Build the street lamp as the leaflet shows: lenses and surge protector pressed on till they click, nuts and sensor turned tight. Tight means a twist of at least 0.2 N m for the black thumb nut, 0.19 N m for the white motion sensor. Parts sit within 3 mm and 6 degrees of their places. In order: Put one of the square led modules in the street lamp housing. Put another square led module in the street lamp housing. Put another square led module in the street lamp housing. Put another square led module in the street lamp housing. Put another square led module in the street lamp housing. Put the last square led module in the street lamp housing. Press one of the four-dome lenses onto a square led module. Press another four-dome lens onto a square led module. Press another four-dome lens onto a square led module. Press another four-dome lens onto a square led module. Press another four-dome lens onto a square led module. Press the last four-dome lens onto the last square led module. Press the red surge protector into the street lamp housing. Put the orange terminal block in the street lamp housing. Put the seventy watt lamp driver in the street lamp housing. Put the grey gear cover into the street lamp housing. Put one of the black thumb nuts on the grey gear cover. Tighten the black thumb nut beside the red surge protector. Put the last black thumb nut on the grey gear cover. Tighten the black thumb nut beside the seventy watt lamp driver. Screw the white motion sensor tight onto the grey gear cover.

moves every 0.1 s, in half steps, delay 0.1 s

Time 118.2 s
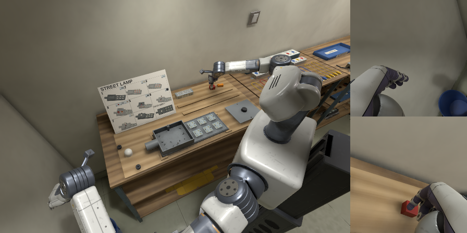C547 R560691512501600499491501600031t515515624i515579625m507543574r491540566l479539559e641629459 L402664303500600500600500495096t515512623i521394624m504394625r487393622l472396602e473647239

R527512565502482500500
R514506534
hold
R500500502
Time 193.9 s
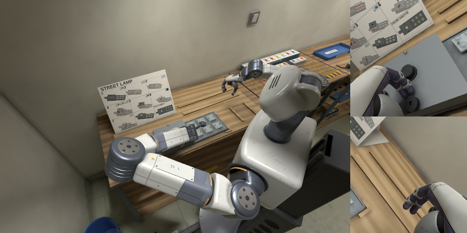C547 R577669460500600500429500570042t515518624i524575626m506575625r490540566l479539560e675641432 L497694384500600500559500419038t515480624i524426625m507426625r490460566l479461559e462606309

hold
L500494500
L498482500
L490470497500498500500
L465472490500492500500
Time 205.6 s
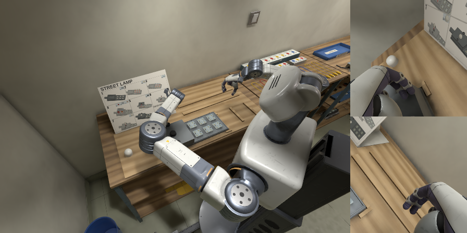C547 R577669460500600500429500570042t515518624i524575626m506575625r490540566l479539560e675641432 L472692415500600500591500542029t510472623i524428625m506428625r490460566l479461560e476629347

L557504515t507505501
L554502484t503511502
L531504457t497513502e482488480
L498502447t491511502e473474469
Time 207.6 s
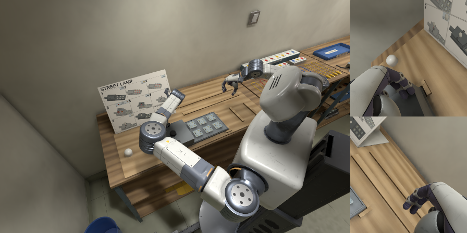C547 R577669459500600500429500570042t515518624i524575626m506575625r490540566l479539560e675640432 L472693414500600500591500542030t503473622i524428625m506428625r490460566l479461560e476630346

L558502521t515504502
L561504497t509512503
L545502491t502518503
Lt494519503
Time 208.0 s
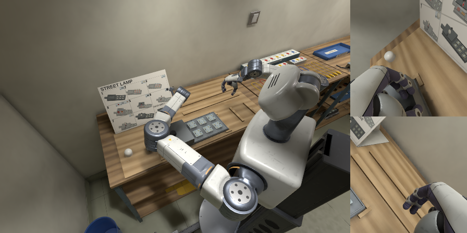C547 R577669460500600500429500570042t515518624i524575626m506575625r490540566l479539560e675640432 L481693416500600501591500542032t524475624i524428625m506428625r490460566l479461560e478633349

Lt493512501
L498502500t494501500
Lt496496500
hold
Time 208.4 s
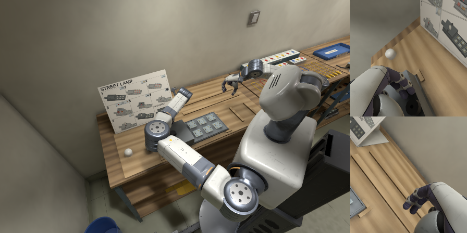C547 R577669460500600500429500570042t515518624i524575626m506575625r490540566l479539560e675640432 L481693416500600501591500542039t516482625i524428625m506428625r490460566l479461560e478633349

L503500494t499497500
L502500480
L493502469e482480480
L472502463t500499500e475472471
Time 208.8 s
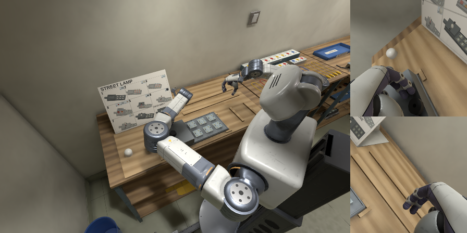C547 R577669460500600500429500570042t515518624i524575626m506575625r490540566l479539560e675640432 L481693413500600501591500542037t515480625i524428625m506428625r490460566l479461560e476632347

L451498472e475476469
L444498498e488490484
L455500527t502496499
L484502551t504496499e526514533
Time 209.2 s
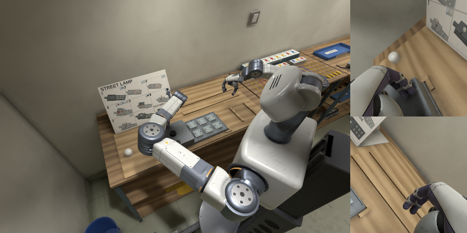C547 R577669460500600500429500570042t515518624i524575626m506575625r490540566l479539560e675641432 L472693411500600501591499542035t511478624i524428625m506428625r490460566l479461560e474629344

L520502553t506499500e532530538
L551502530t505503501
L559502499t502506501
L542502465t498508501
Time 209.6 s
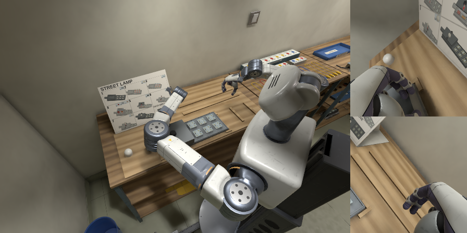C547 R577669460500600500429500570042t515518624i524575626m506575625r490540566l479539560e675641432 L478693417500600501591500542029t523472623i524428625m506428625r490460566l479461560e478633349

L512502449t493509501e473482469
L477502451t490508502e470470462
L457502467t484504501
L452502497t481494501
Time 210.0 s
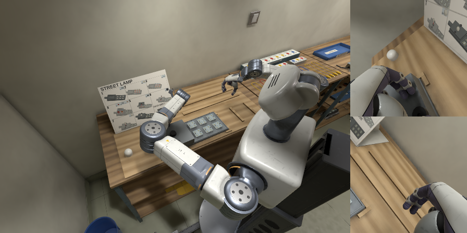C547 R577670461500600500429500570042t515518624i524575626m506575625r490540566l479539560e675641432 L476693412500600502590499543053t534496624i524428625m506428625r490460566l479461560e474629344

L465504522t478484500
L496504538t480476500
L524504533t482470498e528524533
L545502509t487471496e516526520
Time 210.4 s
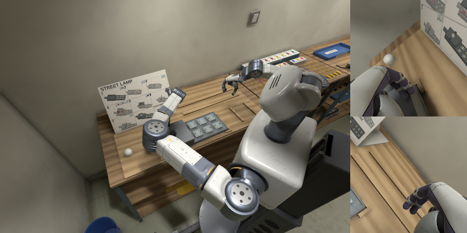C547 R577669460500600500429500570042t515518624i524575626m506575625r490540566l479539560e675641432 L475693418501600501591499542045t513488625i524428625m506428625r490460566l479461560e478631349

L548502487t492477495e502516502
L532500482t492484496
hold
Lt487494498
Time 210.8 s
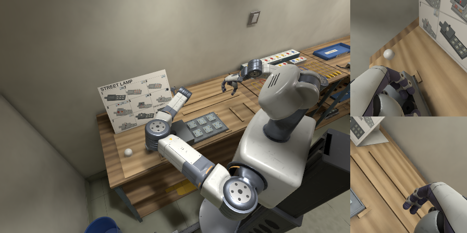C547 R577670460500600500429501570042t515518624i524575626m506575625r490540566l479539560e675640432 L481693418500600501590499543027t519470623i524428625m506428625r490460566l479461560e479633350

Lt485497498
Lt484499498
L498500498t483500498
L493500507t483501498
L500500500t483502498
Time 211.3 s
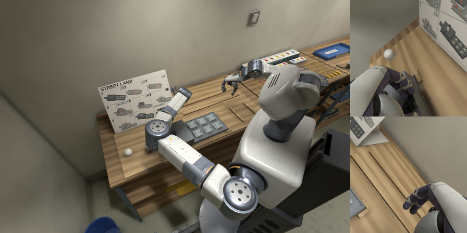C547 R577669460500600500429500570042t515518624i524575626m506575625r490540566l479539560e675640432 L480693418500600501590499543029t516472623i524428625m506428625r490460566l479461560e480633351

L508500483t486503498
L511500477t489503499
Lt498502500
Lt510503502
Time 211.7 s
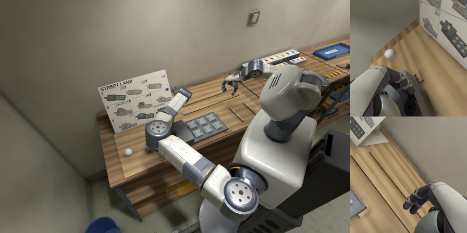C547 R577669460500600500429500570042t515518624i524575626m506575625r490540566l479539560e675640432 L481693416500600501591500542033t501475622i524428625m506428625r490460566l479461560e478633349

Lt513503502
Lt511502502
Lt506501501
Lt503497500i500504500m500503500
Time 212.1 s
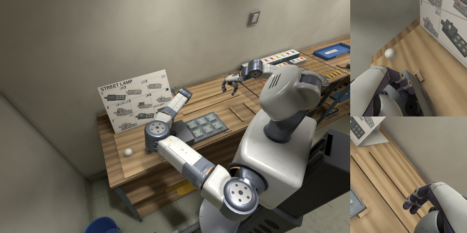C547 R577669460500600500429500570042t515518624i524575626m506575625r490540566l479539560e675640432 L481693416500600501591500542036t513479624i524428625m506428625r490460566l479461560e478633349

L504500500498502500500t501494500i500505500m500505500
L508502501i500505500
L508502501498504500500t500496500i500505500m500505500
L504502500500504500500t500496500i500505500m500505500
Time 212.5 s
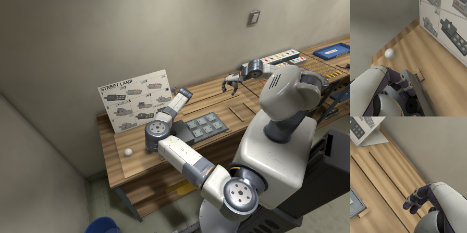C547 R577669460500600500429500570042t515518624i524575626m506575625r490540566l479539560e675640432 L482693416500600500591500541026t515474624i524433625m506432625r490460566l479461560e479633350

L500500500500506500500t500496500i500505500m500505500
L500500500500508500500t500496500i499500500m500505500
L500500500500528500500t500499500i499502500m501500500
L500500500500552500500t501490497i499507498m500504498r500500499l500499499
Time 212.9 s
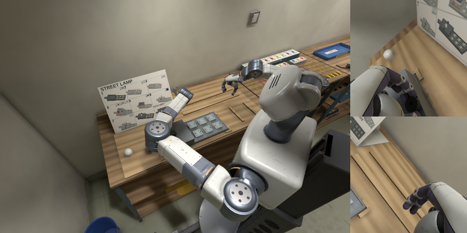C547 R577669460500600500429500570042t515518624i524575626m506575625r490540566l479539560e675640432 L482693416500600499593500536021t515472625i524434626m506437626r490460566l479461560e477633348

L500500500500572500500t501480493i498513496m500509496r500500497l501500497e465478458
L500500500500576500500t500478492i498513495m499511495
L500500502500578500500t499477492i498513496r500500497l501499497
L500498502500576498500t498475491i498515495m500509496r500500497l501499497e464484446
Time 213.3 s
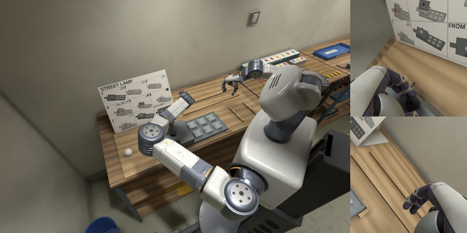C547 R577669460500600500429500570042t515518624i524575626m506575625r490540566l479539560e675640432 L482694416500600499600500491017t518470624i523435625m506439624r490460563l479461557e470629339

L502498504500570498500t498473489i498517494m500509496
L502498504502560498500t497472488i498519493r500500497l500500498
L504498504502544500500r500500497l500500498
L504498504502530500500l500500498e490494481
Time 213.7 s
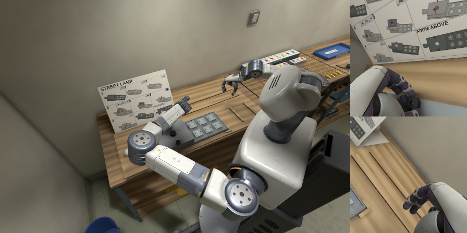C547 R577669460500600500429500570042t515518624i524575626m506575625r490540566l479539560e675640432 L482694415500600499586500449016t519469624i522435626m505441624r491460560l479460554e465628330

L503498506500522500500t495473488r500499497l500499498
L503498506500520498500
L505498507500518498500
L506498505500518498500t493473489r499499499l500499499
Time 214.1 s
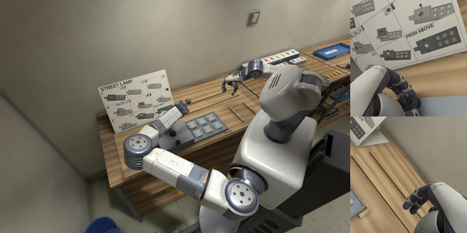C547 R577669460500600500429500570042t515518624i524575626m506575625r490540566l479539560e675640432 L482694415500600499578500437015t520468624i522434626m505441624r491459557l479459552e464627327

L505498507500518498500
L502500502500498500500
Lt492473488i499520493m500506497r500498499
hold
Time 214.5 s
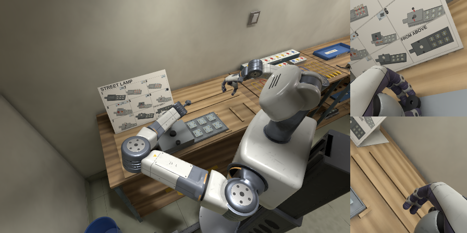C547 R577669460500600500429500570042t515518624i524575626m506575625r490540566l479539560e675640432 L482694415500600499575500434015t519468624i522434626m505441624r490458556l478458551e463627327

hold
hold
Lt496477491i498517494
Lt497490497i500507498m500502499
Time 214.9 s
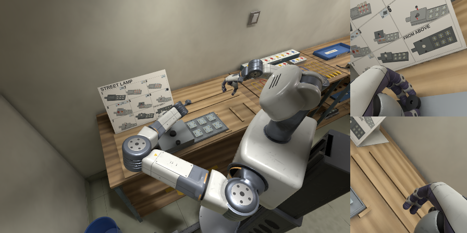C547 R577669460500600500429500570042t515518624i524575626m506575625r490540566l479539560e675640432 L482694415499600499576500435017t517469624i523434626m505441624r490457556l478458551e463627327

Lt500501500i500499500m500499500
Lt500503500i500497500m500497500
Lt500504500i500496500m500495500
Lt499514500i500487500m500484501r500502503l500500502
Lt498519500i500484499m501475500r500501503l500501503
Lt498515500i500489499m501481500r500502507l501502506
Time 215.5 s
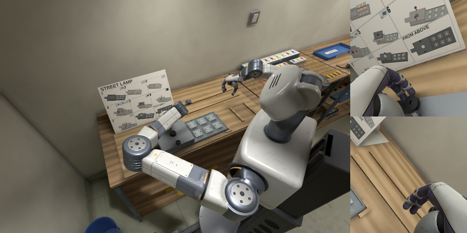C547 R577669460500600500429500570042t515518624i524575626m506575625r490540566l479539560e675640432 L482694416500600499576499435036t517478624i524425626m505430625r490458557l478458552e463627327

Lm501492500r500501504
Lt499502500l500500503
Li500501500m500502501r500500502l500500502
hold
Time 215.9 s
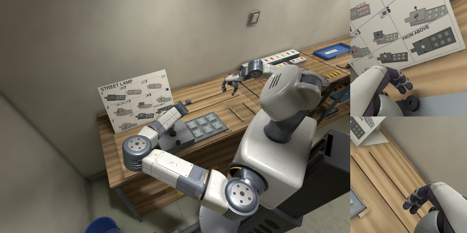C547 R577669460500600500429500570042t515518624i524575626m506575625r490540566l479539560e675640432 L482694416500600499576499435057t515489624i523417625m506417625r490459563l478460558e463628327

Lr500500502
L500498500r500500502l500500501
hold
L498484498
L493470495r500501501l501501501
L470466480500492500500
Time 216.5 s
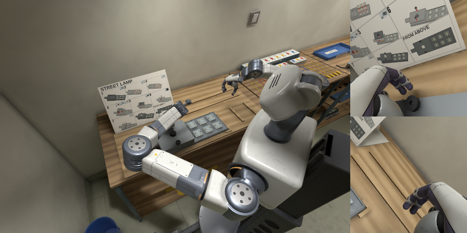C547 R577669460500600500429500570042t515518624i524575626m506575625r490540566l479539560e675640432 L482692415500600499576499435056t515489624i523418625m506418625r490459565l478460559e463626326

L444474461500480500500e485478458
L414484442500466500500
L395492430500456500500
L386504422500448500500
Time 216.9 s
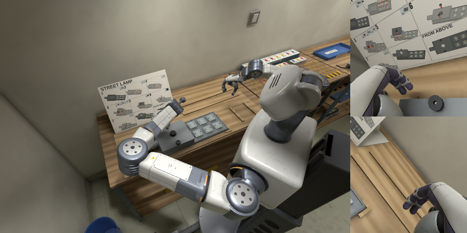C547 R577669460500600500429500570042t515518624i524575626m506575625r490540566l479539560e675640432 L470687407500600499585500448056t515489624i523418625m506418625r490460566l479461560e459624316

L386510420500442500500e484504444
L386516420500440500500e488506450
L386518422500442500500e491508459
L390528425500446500500e492514463
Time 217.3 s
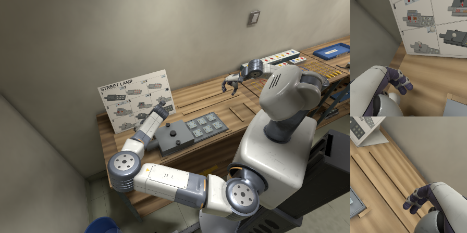C547 R577669460500600500429500570042t515518624i524575626m506575625r490540566l479539560e675640432 L447689392501600500599499484056t515489624i523418625m506418625r490460566l479461560e457625306

L393534429500450502500
L418538444500464502500
L444540461500476502500
L472530481
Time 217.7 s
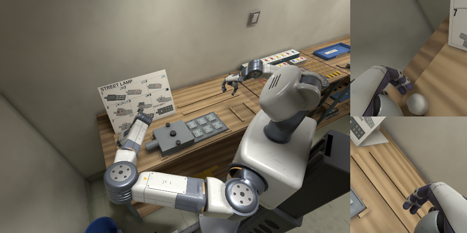C547 R577669460500600500429500570042t515518624i524575626m506575625r490540566l479539560e675641432 L428696379501600500599499514056t515489624i523418625m506418625r490460566l479461560e456630301

hold
L500502500500500500500
hold
hold
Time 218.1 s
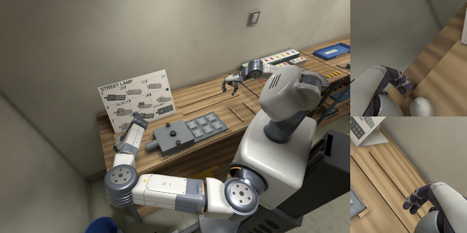C547 R577669460500600500429500570042t515518624i524575626m506575625r490540566l479539560e675641432 L426699378500600500599500517056t515489624i523418625m506418625r490460566l479461560e456631301

L500518500
L502534500500498500500
L502544500
L500538502
L500524500
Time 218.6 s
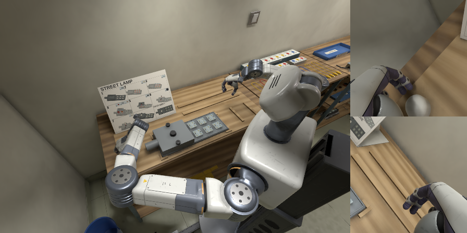C547 R577669460500600500429500570042t515518624i524575626m506575625r490540566l479539560e675641432 L427705378500600500598500518056t515489624i523418625m506418625r490460566l479461560e456634302

L500510500
hold
hold
Lt500494500i500505500m500505500
hold
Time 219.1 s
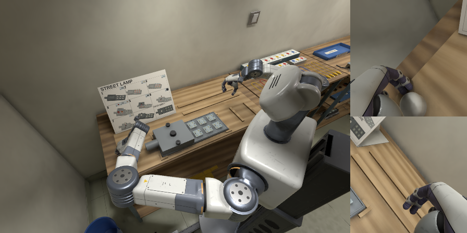C547 R577669460500600500429500570042t515518624i524575626m506575625r490540566l479539560e675640432 L426707378500600500598500518056t515489624i523418625m506418625r490460566l479461560e456635302

Li500505500m500505500
Lt500496500i500505500m500505500
Lt500496500m500505500
Li500504500m500505500
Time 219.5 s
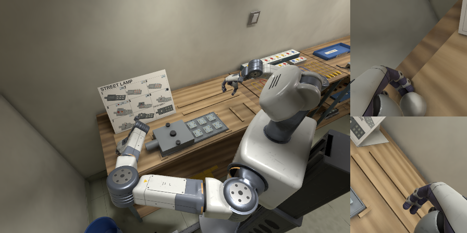C547 R577669460500600500429500570042t515518624i524575626m506575625r490540566l479539560e675641432 L426707378500600500598500518043t515483624i523425625m506425625r490460566l479461560e456635302

Lt500496500i500504500m500505500
Lt500501500i500504500m501500500
Lt500497500i500501500m500501499
Lt500491499i500502500m500503499r500500498l500499498
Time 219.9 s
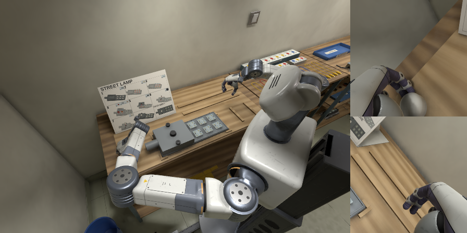C547 R577669460500600500429500570042t515518624i524575626m506575625r490540566l479539560e675641432 L426707378500600500598500518040t515483624i524428625m506427625r490460566l479461560e456635302

Lt501484497i499504499m500507498r500500497l500500497
Li499505499l501500497
Lt501485498i499507499m500509498r500500497l501500497
Lt501486498i499508499r500500497
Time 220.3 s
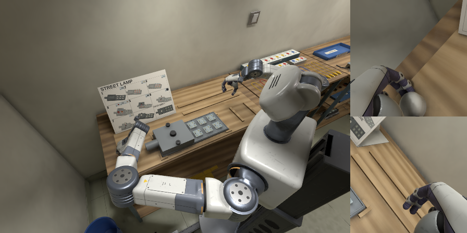C547 R577669460500600500429500570042t515518624i524575626m506575625r490540566l479539560e675641432 L426707378500600500598500518037t515480624i523427625m506427625r490460563l479461556e456635302

Ll500500498
Lr500500497l500500498
hold
Lr500499497l500499498
L504488500e498486502
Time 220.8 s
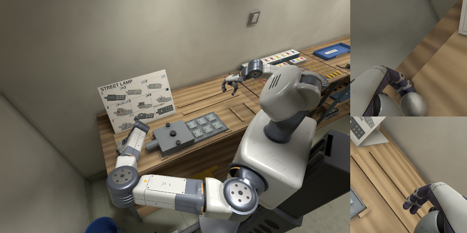C547 R577669460500600500429500570042t515518624i524575626m506575625r490540566l479539560e675641432 L426707378500600500598500518037t515480624i523428626m506428625r491460559l479461553e456635302

L512466503
L535444514r499499498l500499499
L565432526
L595432535
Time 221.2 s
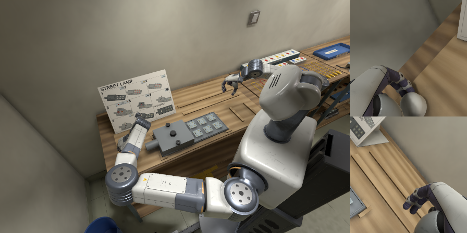C547 R577669460500600500429500570042t515518624i524575626m506575625r490540566l479539560e675640432 L433698380500600500598500518037t515480624i523428626m506428625r490459557l479459552e456630303

L612438541m500508498r500498499l500499499e511468548
L620450544e515470560
L624458546e519476567
L625466547500502498500e526476575
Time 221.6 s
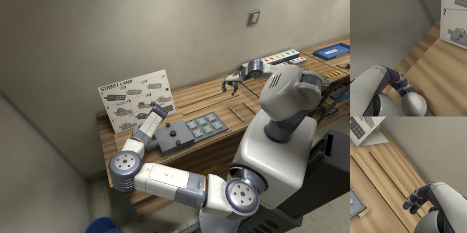C547 R577669460500600500429500570042t515518624i524575626m506575625r490540566l479539560e675640432 L455687388500600500598500518037t515480624i523428626m506428626r490457556l478458551e459625314

L627472547e537450583
L624480546e546438586
L622488544e550460588
L604504538e542496575
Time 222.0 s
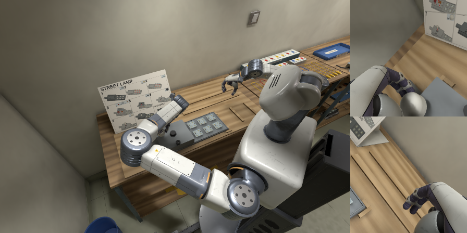C547 R577669460500600500429500570042t515518624i524575626m506575625r490540566l479539560e675640432 L480683397500600501599500517037t515480624i523428626m506428626r490457556l478458551e467616330

L575518527500500498500e530510554
L540522517e518512532
L515512506e507508513
hold
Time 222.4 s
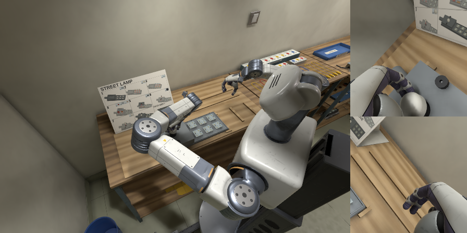C547 R577669460500600500429500570042t515518624i524575626m506575625r490540566l479539560e675640432 L491686401501600501599499517037t515480624i523428626m506428626r490457556l478458551e471618338

hold
hold
L496504498
L494506495500500502500
